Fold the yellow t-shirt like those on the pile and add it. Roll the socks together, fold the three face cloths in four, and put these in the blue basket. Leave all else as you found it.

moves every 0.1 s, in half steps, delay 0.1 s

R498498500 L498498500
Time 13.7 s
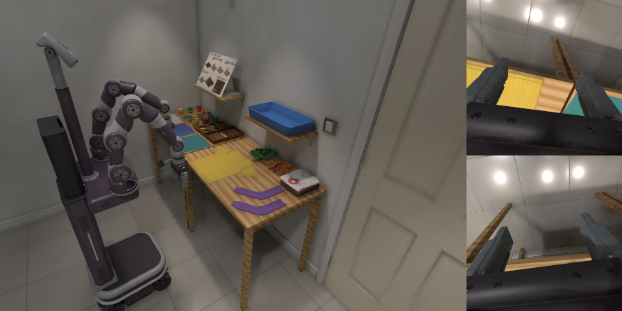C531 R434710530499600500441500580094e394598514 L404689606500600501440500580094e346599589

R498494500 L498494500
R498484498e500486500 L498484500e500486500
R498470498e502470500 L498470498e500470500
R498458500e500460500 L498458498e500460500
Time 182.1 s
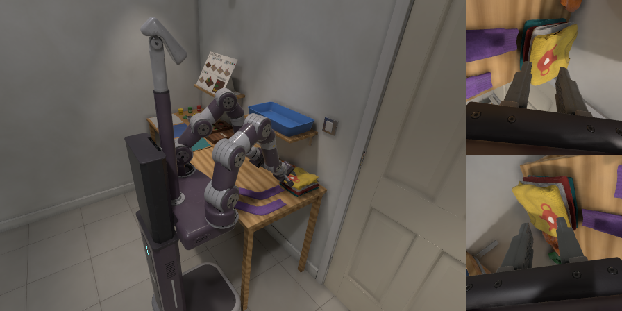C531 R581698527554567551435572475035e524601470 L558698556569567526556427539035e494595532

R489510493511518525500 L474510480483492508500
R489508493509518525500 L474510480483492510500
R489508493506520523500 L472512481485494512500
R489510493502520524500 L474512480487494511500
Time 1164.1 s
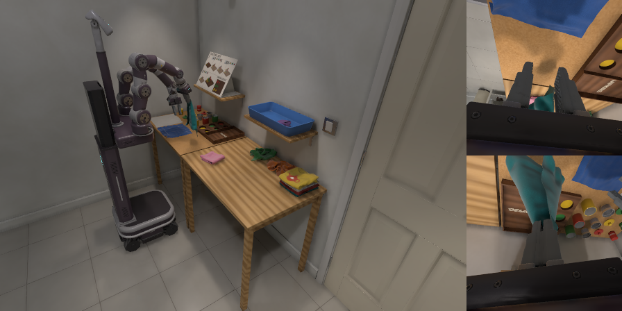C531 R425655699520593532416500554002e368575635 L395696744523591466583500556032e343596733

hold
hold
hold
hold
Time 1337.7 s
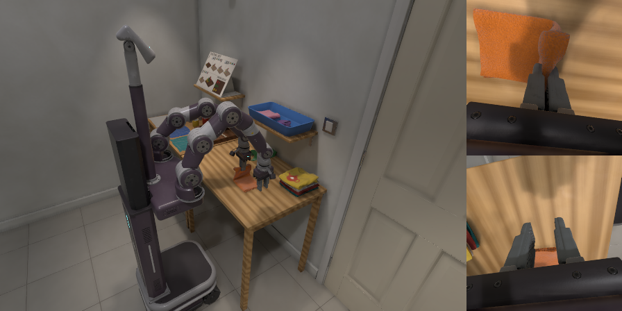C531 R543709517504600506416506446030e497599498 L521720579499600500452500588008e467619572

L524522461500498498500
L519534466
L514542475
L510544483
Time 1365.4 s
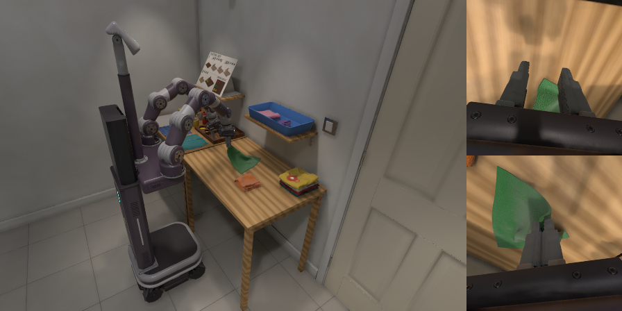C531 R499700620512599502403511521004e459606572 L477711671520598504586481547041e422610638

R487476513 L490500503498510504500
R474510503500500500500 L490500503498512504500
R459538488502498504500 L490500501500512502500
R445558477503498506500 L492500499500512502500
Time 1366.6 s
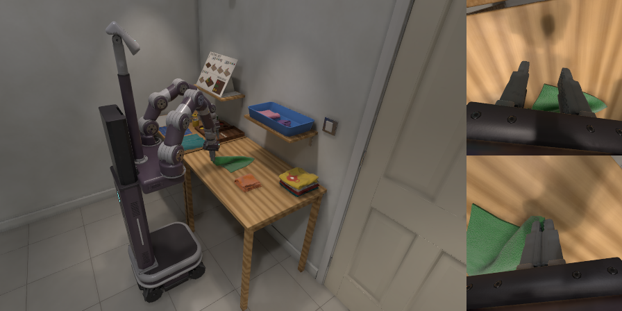C531 R471726611506600503402505518004e451609576 L473714671511599498597489522041e423612640

R449546471501494508500 L497510486500518504500
R451540471503494506500 L494514484501524506500
R464526478502494504500 L497514486501520506500
R476516484500496504500 L499510490498512502500
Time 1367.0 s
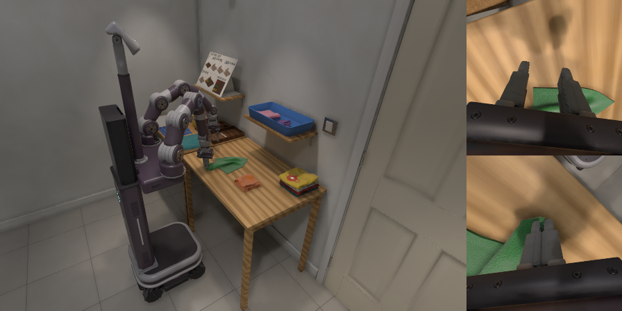C531 R461736605502600504401502514004e449613579 L472717668506600498599494508041e425613640

R487506491 L499504494
L498500496500502500500
hold
hold
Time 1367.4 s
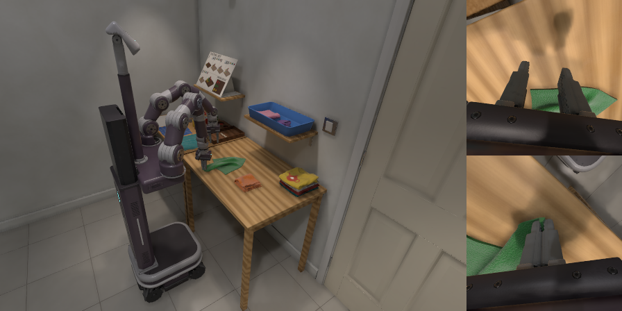C531 R459737604501600504401500513004e449614580 L472718667506600497600495504041e426614640

L497500488500496500500
R500498498500498502500 L495504474500494500500
R500496496502494502500 L493512454500492500500
R501496494502492500500 L494518438500488500500
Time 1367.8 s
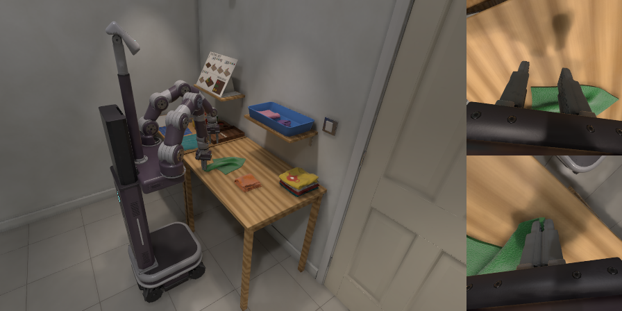C531 R459737604500600504401499512004e449614580 L472719664506600497600494507041e426614639

R503496492502494500500 L497522434502486500500
R505496491502494500500 L502526436500486500500
R507498489502490500500 L506530439500486500500
R507498487502486500500 L511530445500486500500
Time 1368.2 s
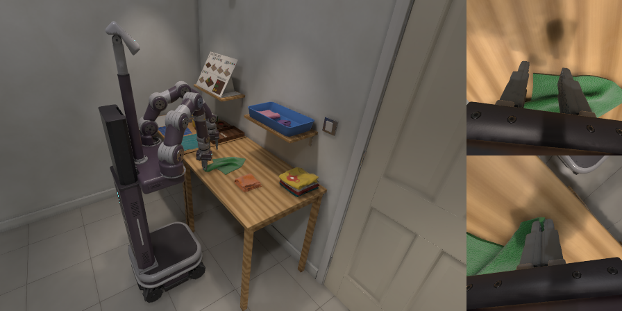C531 R460736603500600506400500507004e450613578 L472725650506600498598495517041e428614632

R507498489502488500500 L510526457500488500500
R505500491502492500500 L507518473500492500500
R501500494 L503508486
R500498496500498500500
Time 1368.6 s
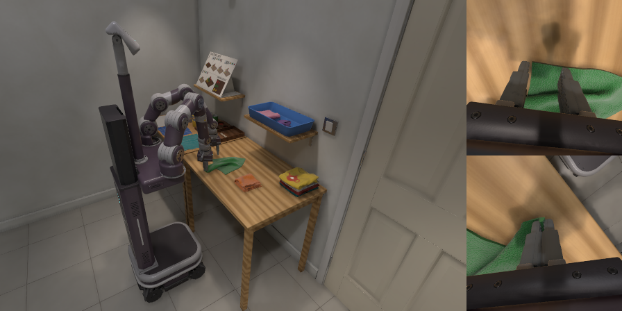C531 R461736601500600507400500500004e451613576 L474730642505600499597495525041e432617628

R498498498
hold
hold
L497502492
L497510486500502500500
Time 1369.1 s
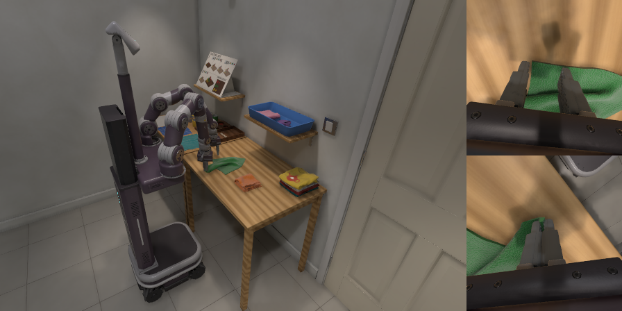C531 R461736601499600507400499500004e451613576 L474730642506600498597495525041e432617628

L496522484498504498500
L496530484498506498500
L497528490
L498520496
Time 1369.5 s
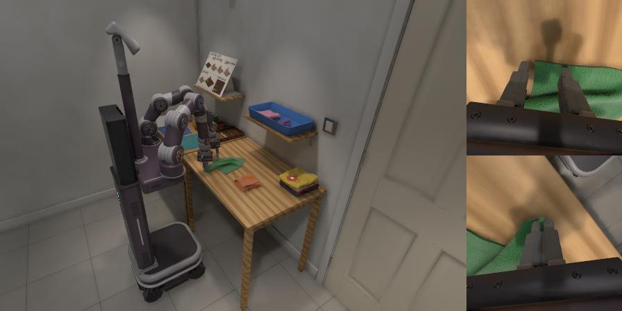C531 R461736600499600507400499500004e451613576 L473735639506600497597495522041e434619627

L498508498
hold
hold
L500500498
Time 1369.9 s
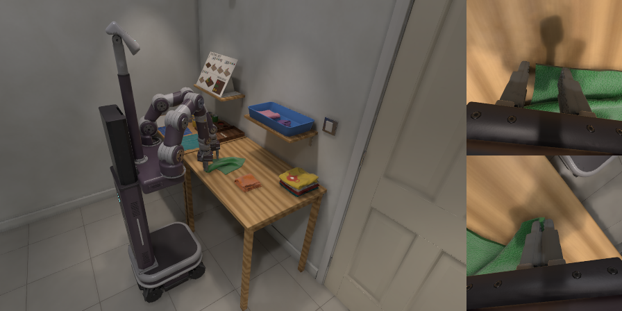C531 R461736600499600507400499500004e451613576 L473737638506600497597494522041e435621627

hold
L498502498
L498502500
L498502500
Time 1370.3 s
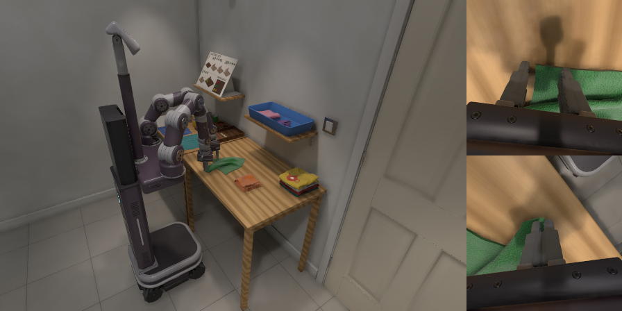C531 R461736600499600507400499500004e451613576 L473738638506600497597494522041e435622627

L500502498
L500502498
hold
L498502498500500500497
hold
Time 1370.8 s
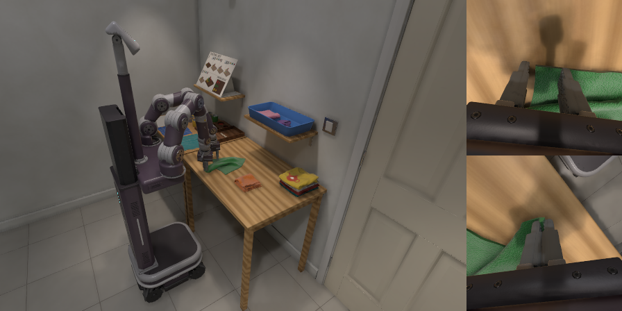C531 R461736600499600507400499500004e451613576 L473739638507600497597494522041e435622628

L500502500500500500496
hold
L498500498500500502496
hold
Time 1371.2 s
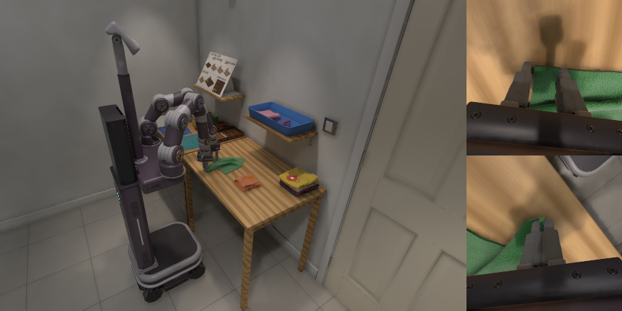C531 R461736600499600507400499500004e451613576 L473739638507600497597494522035e435622628

L498502498
L498502498500500500500
L498502498500500500497
hold
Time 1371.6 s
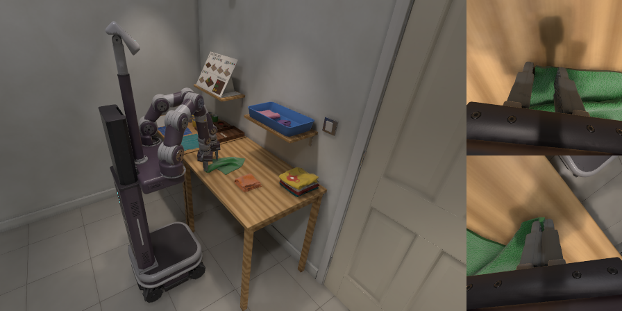C531 R461736600499600507400499500004e451613576 L473739638506600497597494522031e435622628

hold
hold
L496502498500500500497
hold
hold
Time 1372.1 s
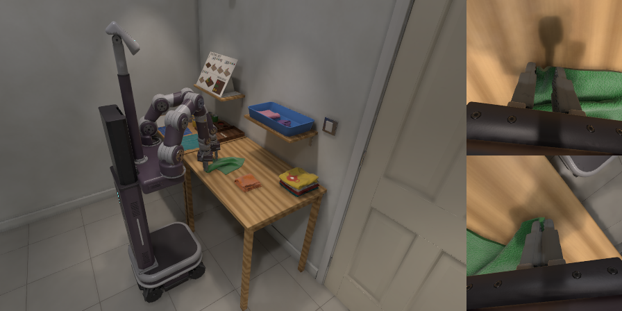C531 R461736600499600507400499500004e451613576 L473739638507600498597494522025e435622628

hold
L498502498500500502496
hold
hold
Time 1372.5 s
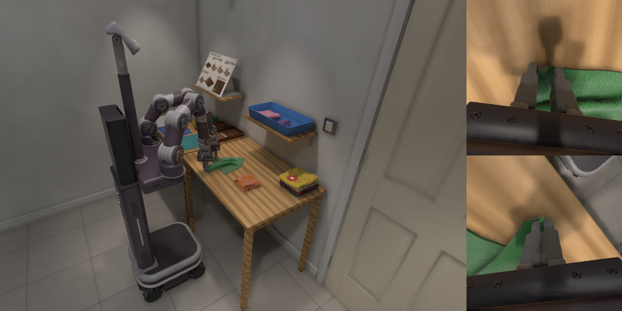C531 R461736600499600507400499500004e451613576 L473739638507600498597494522021e435622627

hold
L498502498498500500497
hold
hold
L496502498500500502500
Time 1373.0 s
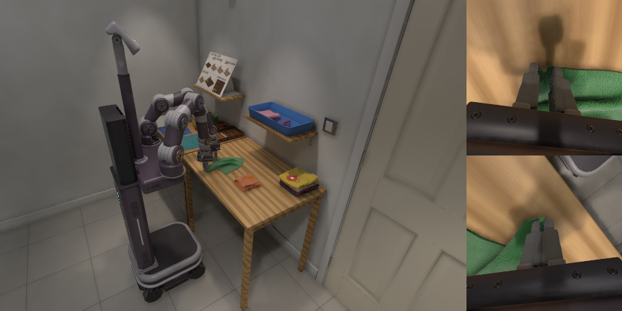C531 R461736600499600507400499500004e451613576 L474739638507600497597494522018e435622628

L496502498500500502497
hold
hold
hold
L498502498500500500496
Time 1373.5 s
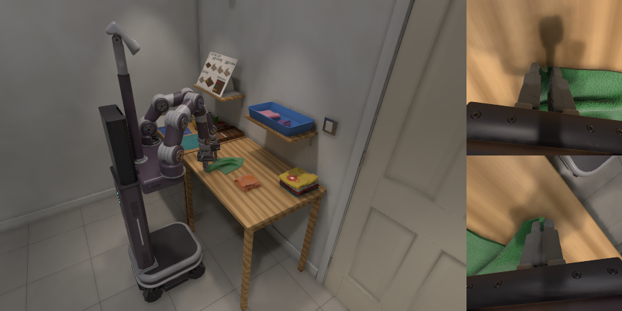C531 R461736600499600507400499500004e451613576 L473739638507600497597494522016e435622628

hold
hold
hold
L496502498500500502497
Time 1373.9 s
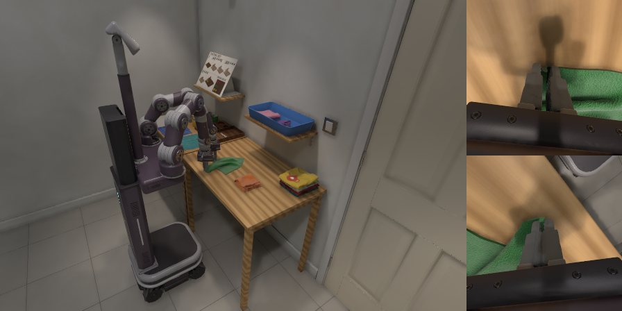C531 R461736600499600507400499500004e451613576 L473739638507600497597494522012e435622628

hold
hold
hold
L498504498500500500495
L498502498500500500495
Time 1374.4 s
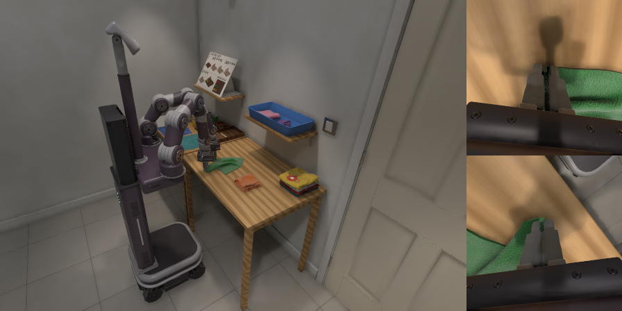C531 R461736600499600507400499500004e451613576 L473738638506600498597494522009e435622627

hold
R500498500500498500500
hold
hold
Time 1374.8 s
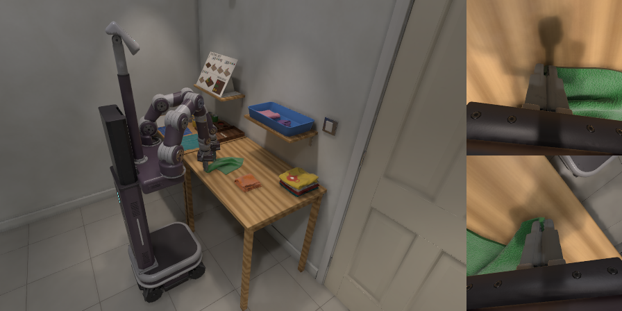C531 R461736601499600507400499499004e451613576 L473738638507600498597494522005e435622627

R498500498
hold
L498502498
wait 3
R510490499500496498500 L495492507498496502500
R524478498500490498500 L493480515498494502500
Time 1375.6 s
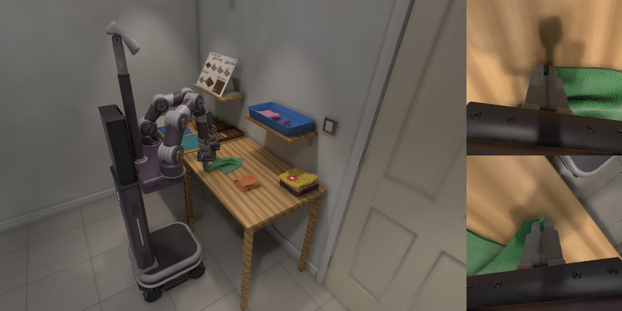C531 R462736600500600507400500499004e451613576 L473738638507600498597494522004e435622627

R544462498498482496500 L493462527500490502490
R558448498497474492500 L493446535500486500500
R562442502499474492500 L497438532500484500500
R563442508499478492500 L501440526502486500500
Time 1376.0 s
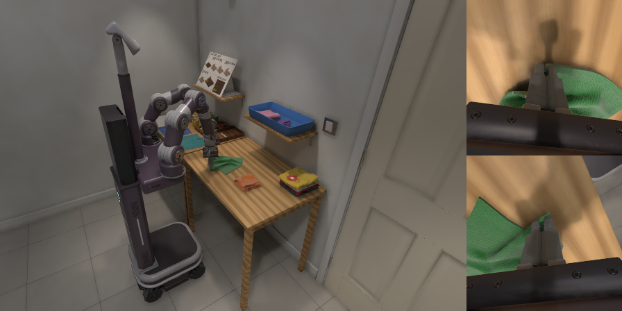C531 R472727600502600506401503484004e454608571 L472729645507600497595494530004e431617630

R564440514499478492500 L502440524502488498500
R564440516499478492500 L504438522502488496500
R562440518501480492500 L506438520502488496500
R560440520501480492500 L510436517502488496500
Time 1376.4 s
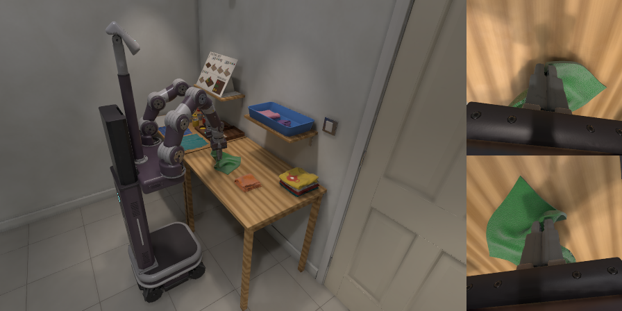C531 R486715603505600507405507469004e456603566 L473716650509600500592492539004e425609630

R559440522501482492500 L512436517504488496500
R555440525501484492500 L518436516504488496500
R553438527501486492500 L522436518502490496500
R553436527503488492500 L526434521502492496500
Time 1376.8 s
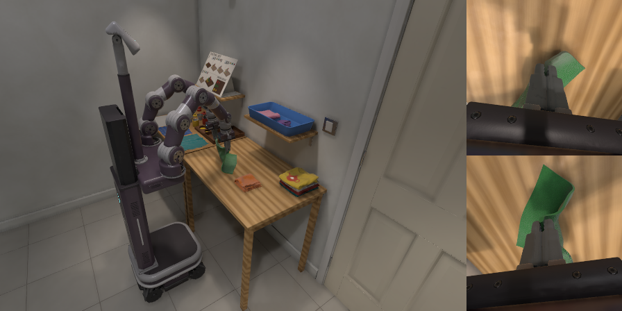C531 R499702609509599509411512457004e457601563 L476702654513599503588488546004e420603628

R551436527503490494500 L532434523503492494500
R551436529503490494500 L537436524503494494500
R549436531503490494500 L539436528503494494500
R547438529503492494500 L541436530503494494500
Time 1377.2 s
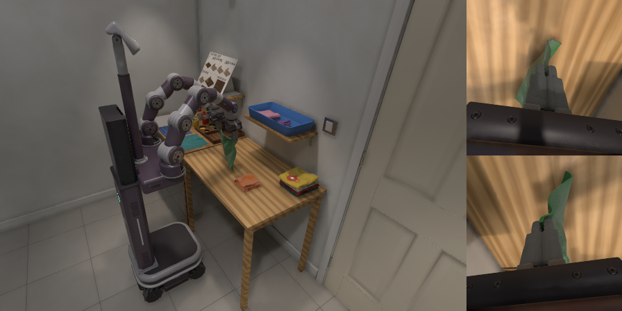C531 R510688615513598512415517451004e460600563 L483688659516599505585483550004e419601628

R534452523503494494500 L532448523504494496500
R522468516504496496500 L521466514
R509484507 L511482507502498498500
hold
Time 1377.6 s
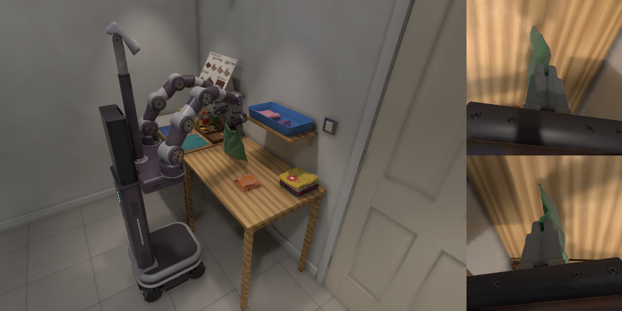C531 R517679620515598514417520448004e462602564 L490678664518598507583481552004e420601629

R498498498500498498500
hold
hold
hold
